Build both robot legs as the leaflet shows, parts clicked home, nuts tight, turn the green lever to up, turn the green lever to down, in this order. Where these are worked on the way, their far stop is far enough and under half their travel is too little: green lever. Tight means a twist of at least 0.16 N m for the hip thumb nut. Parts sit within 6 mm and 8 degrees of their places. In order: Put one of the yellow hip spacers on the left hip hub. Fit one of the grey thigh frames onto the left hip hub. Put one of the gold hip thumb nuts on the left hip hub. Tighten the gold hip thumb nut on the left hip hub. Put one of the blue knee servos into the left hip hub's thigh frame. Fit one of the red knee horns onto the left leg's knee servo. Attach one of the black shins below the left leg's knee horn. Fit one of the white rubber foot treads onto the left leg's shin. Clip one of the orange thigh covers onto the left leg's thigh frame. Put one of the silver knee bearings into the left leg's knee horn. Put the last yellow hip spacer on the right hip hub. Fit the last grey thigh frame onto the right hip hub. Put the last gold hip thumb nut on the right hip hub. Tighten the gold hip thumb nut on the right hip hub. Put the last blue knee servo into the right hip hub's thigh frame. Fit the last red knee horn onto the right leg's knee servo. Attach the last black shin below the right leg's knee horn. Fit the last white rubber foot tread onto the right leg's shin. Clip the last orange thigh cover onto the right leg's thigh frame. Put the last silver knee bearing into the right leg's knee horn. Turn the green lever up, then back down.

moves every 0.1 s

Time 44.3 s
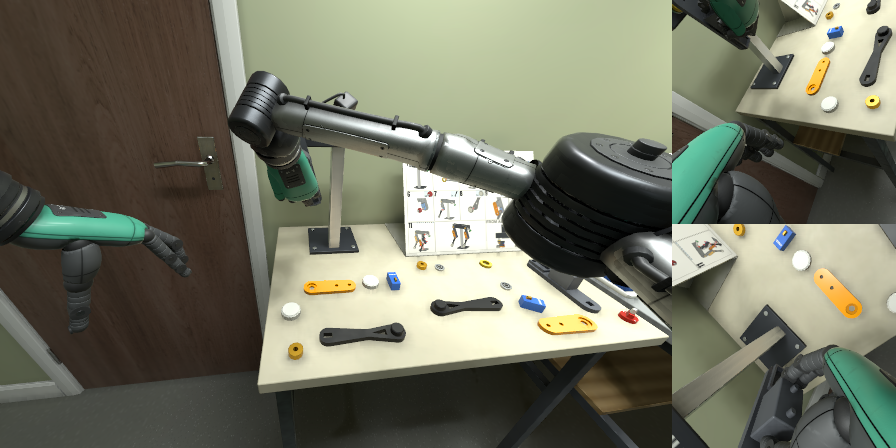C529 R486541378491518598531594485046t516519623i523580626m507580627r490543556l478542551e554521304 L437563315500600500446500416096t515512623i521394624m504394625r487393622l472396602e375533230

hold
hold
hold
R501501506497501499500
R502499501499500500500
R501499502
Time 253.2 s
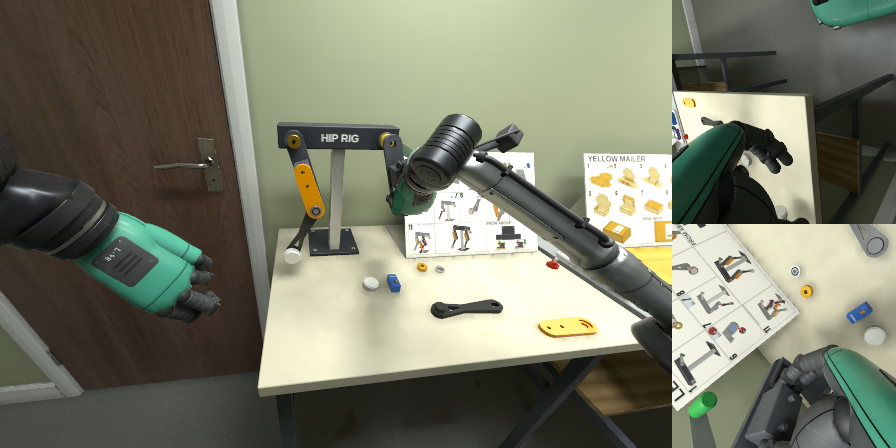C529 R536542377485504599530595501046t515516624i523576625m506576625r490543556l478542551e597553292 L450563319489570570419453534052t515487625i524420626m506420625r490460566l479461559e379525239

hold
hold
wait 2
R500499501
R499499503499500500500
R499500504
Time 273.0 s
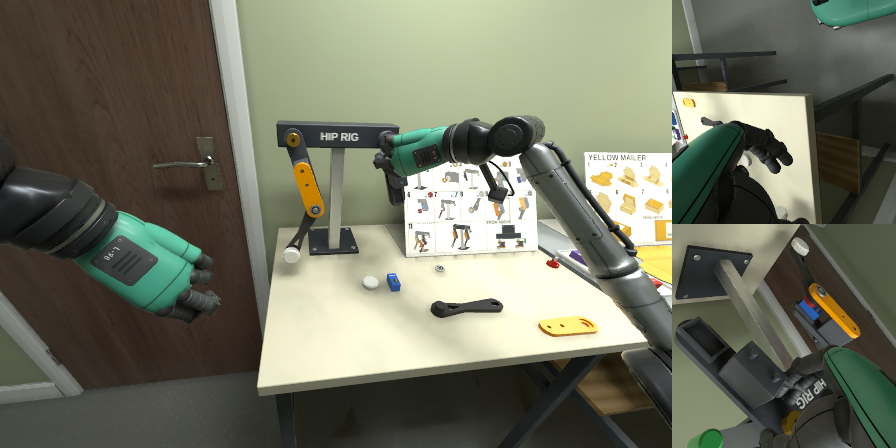C529 R534529386485501599414550486031t519525624i524571626m507571625r490540566l479539559e598563288 L450563319489570570419453535052t515487625i524420626m506419625r490460566l479461559e379525238

R507480500t496498500
R498479499m499493499
R494478498m497487497
R493479498m497483496
R490480498m498483496
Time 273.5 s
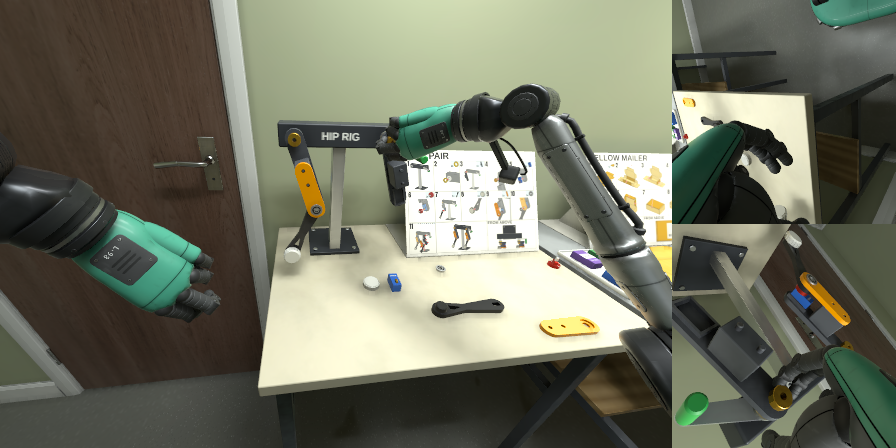C529 R533521385484502599415550485040t516523624i527582627m506573625r490540566l479539559e596559291 L450563319489570570419453534052t515487625i524420626m506419625r490460566l479461559e380524238

R480495496i496486498m500491498
R470513495i497485497m500501501
R477520496i499494499m501505502
R493519499i500501500
R504516500i501503501
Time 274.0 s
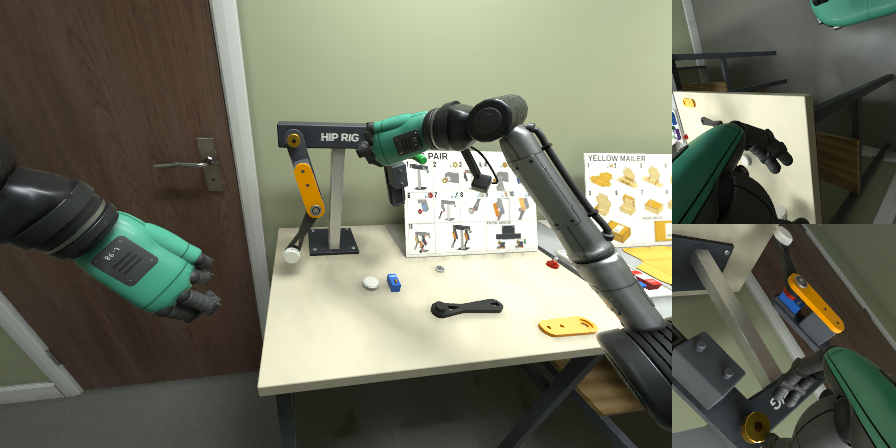C529 R524525384485500599414550487033t512521624i523568625m506569625r490540566l479539559e593562292 L450563319489570570419453534052t515487625i524420626m506420625r490460566l479461559e380525238

R508517501i501503501m500501500
R511517503t508505501m500501500
R515517504t514506501i500501500
R526507505t519509501
R533493506t519514500
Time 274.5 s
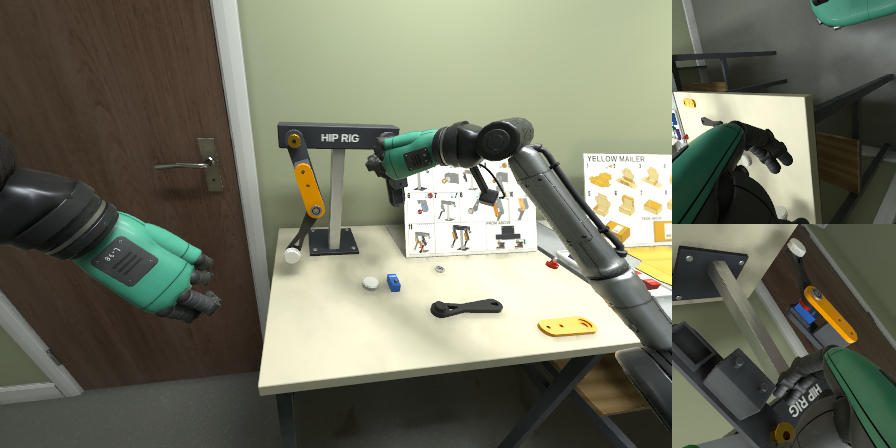C529 R531531385485501599414550486036t515520625i524571625m506571625r490540566l479539559e597564289 L450563319489570570419453534052t515487625i524420626m506419625r490460566l479461559e379525239

R523479504t504505499
R506480500t497499500
R497479499t494497500m499493499
R495478499m497487498
R493479499m497483497
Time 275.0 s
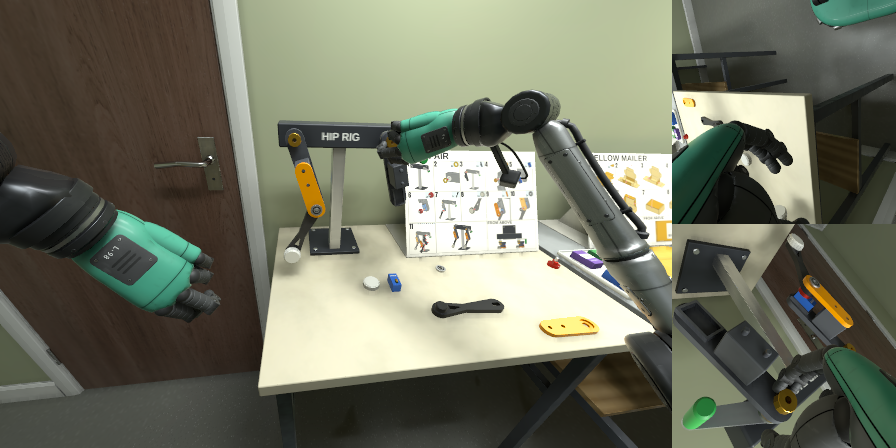C529 R534523385484503599415550485041t516523624i526578626m507581627r490540566l479539559e597560290 L450563319489570570419453534052t515487625i524420626m506419625r490460566l479461559e380524238

R490481498i497492499m498483496
R480495496i496485499m500492498
R471512495i497485498m501502500
R477520496i499494499m501505501
R492518499i501501500
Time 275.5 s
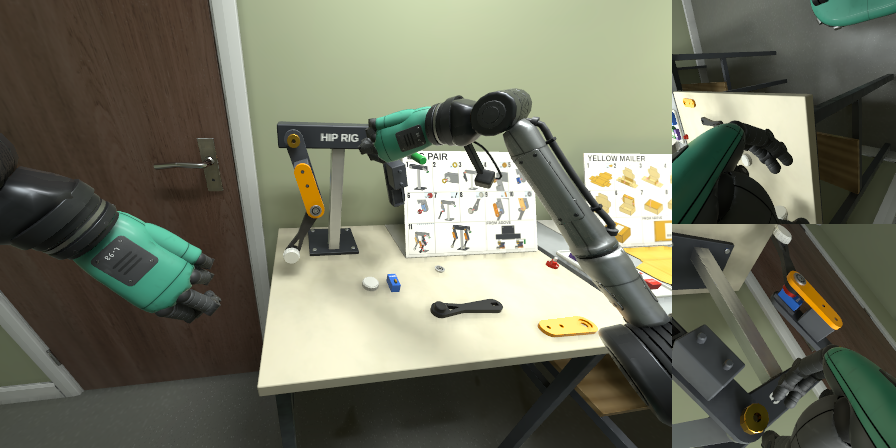C529 R524524384485501599414550487030t515523624i522567624m506568624r490540566l479539559e593561293 L450563319489570570419453534052t515487625i524420626m506420625r490460566l479461559e379525238

R500511500i501504501m500503501
R501506500
Rt506505500
Rt508506500
R501503501t509507500
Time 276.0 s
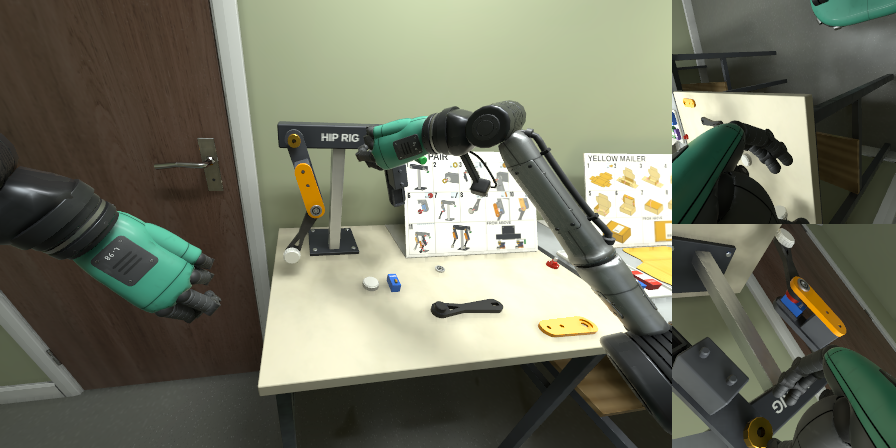C529 R524526384485500599414550487037t510519624i523570625m506571625r490540566l479539559e593562292 L450563319489570570419453534052t515487625i524420626m506419625r490460566l479461559e379525239

R504508501t510508500
R507514502t511508499
R510518503t513509499
R515518504t517510499
R527508506t522512499
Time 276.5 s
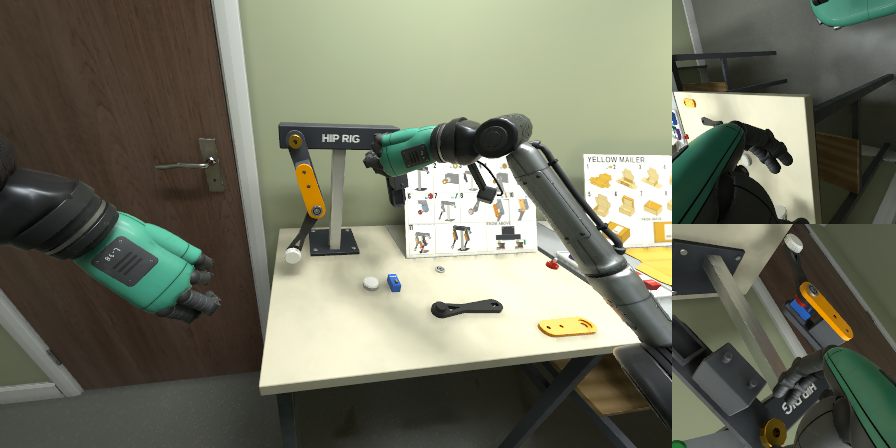C529 R529530385485500599415550487039t513517625i523570625m506571625r490540566l479539559e596564290 L450563319489570570419453534052t515487625i524420626m506420625r490460566l479461559e380525239

R534496507t522517499
R523480504t502504500
R506480500t493496501
R497478499t491494501m499493499
R495478499t494495501m498487498
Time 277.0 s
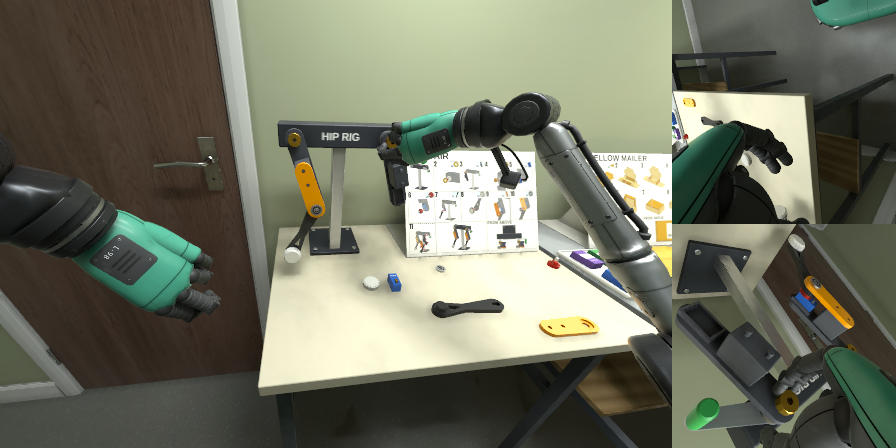C529 R535524386484503599415551485040t517524624i525576626m508582627r490540566l479539559e598560289 L450563319489570570419453534052t515487625i524420626m506419625r490460566l479461559e380524238

R493479498t497498500m498483497
R490481498i498491499m498483496
R480496496i497486498m499490497
R471512495i498485498m500501500
R477520496i499495499m501505502
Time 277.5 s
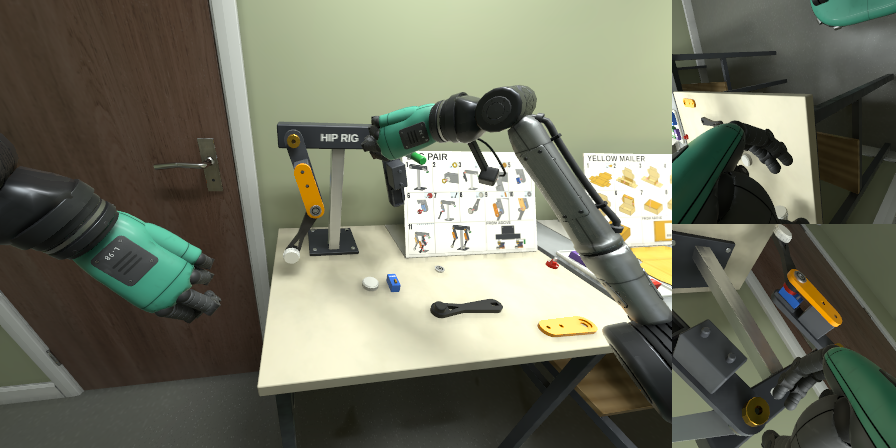C529 R524523384485501599414550486029t515523624i523567625m506566624r490540566l479539559e593559293 L450563319489570570419453534052t515487625i524420626m506419625r490460566l479461559e379525239

R493518499i500501501m501506502
R503516500i500504501
R508517501
R511518503t508504500
R515517504t514506501
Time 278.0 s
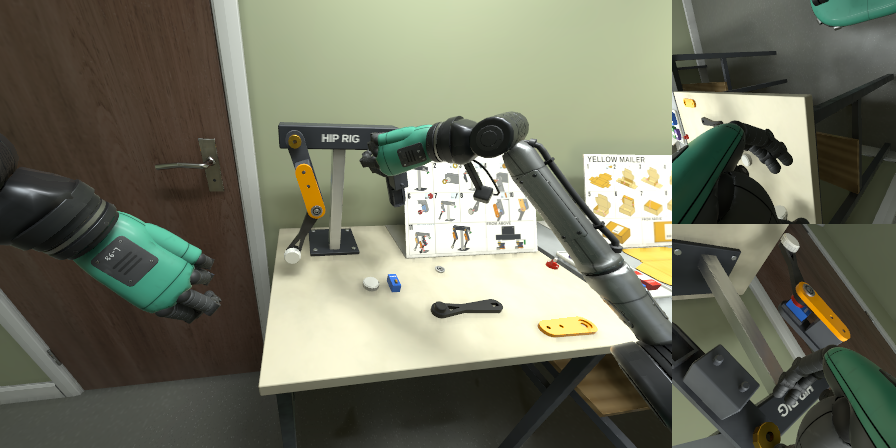C529 R527529384485499599414550487039t501516623i523571625m506571625r490540566l479539559e596563291 L450563320489570570419453534052t515487625i524420626m506419625r490460566l479461559e380525239

R526506507t519508501
R534493510t520511500
R523481507t506505500
R506480500t497499500
R497478498t494497501i501500500m499493499
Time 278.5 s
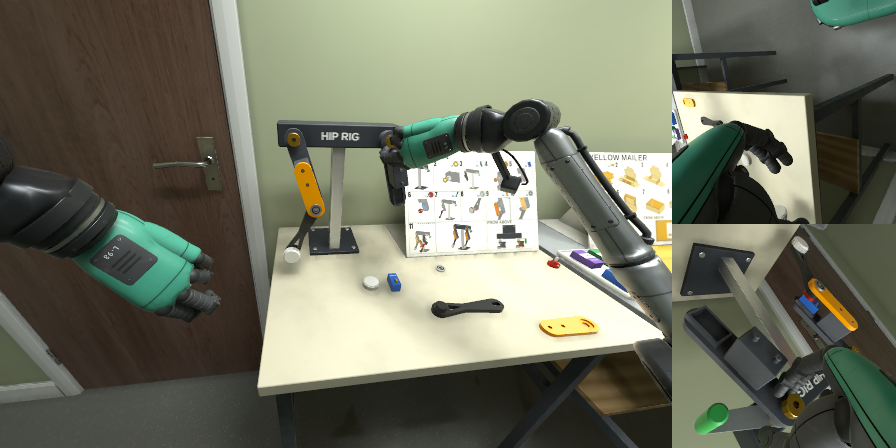C529 R536525386484502599415550485038t518525624i523571625m509583627r490540566l479539559e599561288 L450563319489570570419453534052t515487625i524420626m506419625r490460566l479461559e379525238

R494477498t495498500m497487498
R493479498m497483497
R490481498i497492499m498483496
R480495496i496486499
R471512494i497485498m500501500
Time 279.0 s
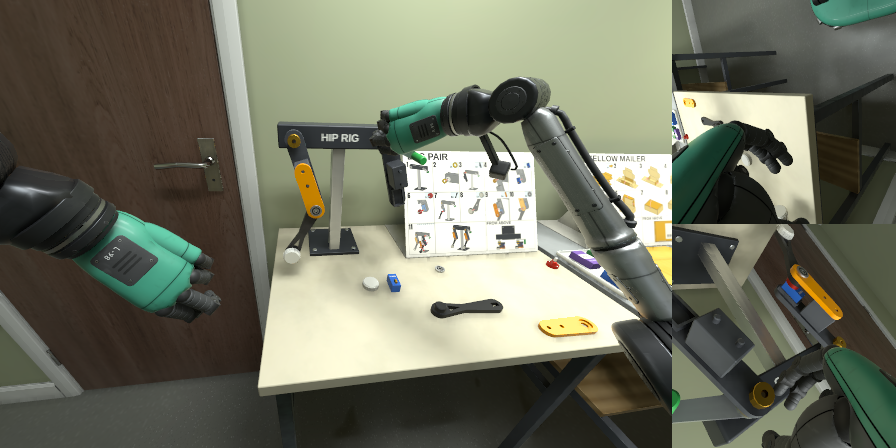C529 R528520385485501599414550486030t515523624i523570626m505565624r490540566l479539559e595558293 L450563319489570570419453534052t515487625i524420626m506420625r490460566l479461559e379525239

R477521496i499495499m501505501
R493518499i500501500m501506502
R503516500i501504501
R508516501t504503500
R511517503t509504500
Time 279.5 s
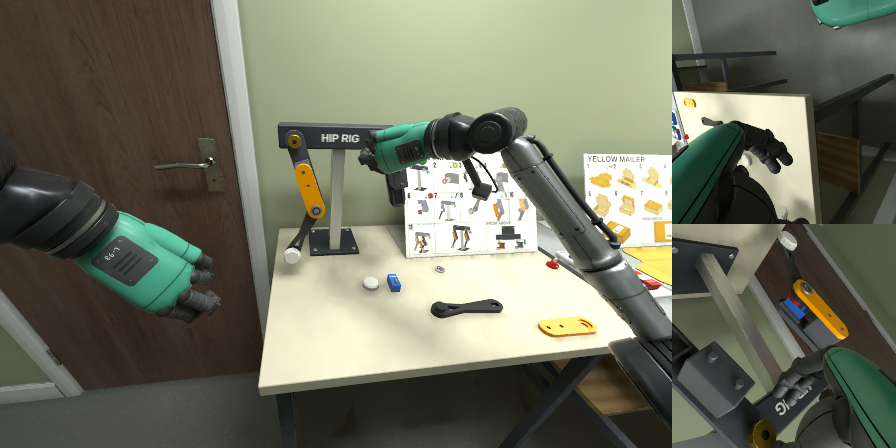C529 R525528384485500599414550487037t503519623i524571626m506571626r490540566l479539559e595563291 L450563319489570570419453534052t515487625i524420626m506420625r490460566l479461559e380525239

R515517504t514506501
R526507507t519507501
R534492512t518507501
R523481509t508503500
R506479500t497499500
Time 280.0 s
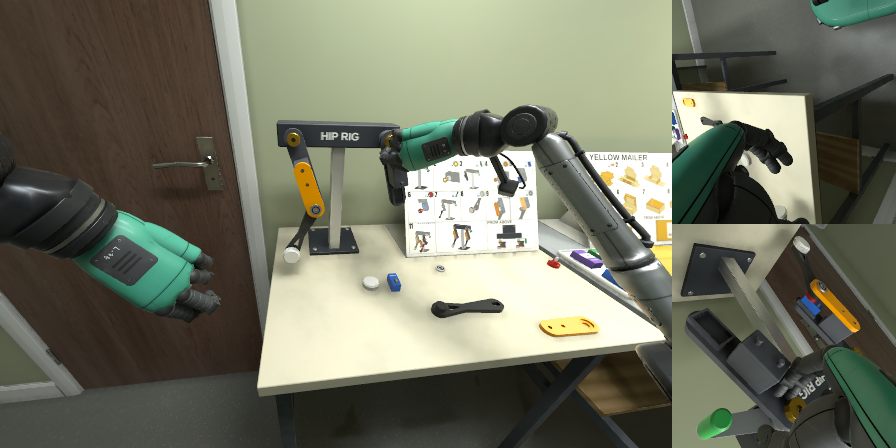C529 R536527386485502599415550486035t521525624i524571626m508578627r490540566l479539559e599561287 L450563319489570570419453535052t515487625i524420626m506419625r490460566l479461559e379524238

R498478498t494498500m499494499
R494477498m497488498
R492478497m496482497
R487477496t499499500m496480496
R474487494i496497499m497478495
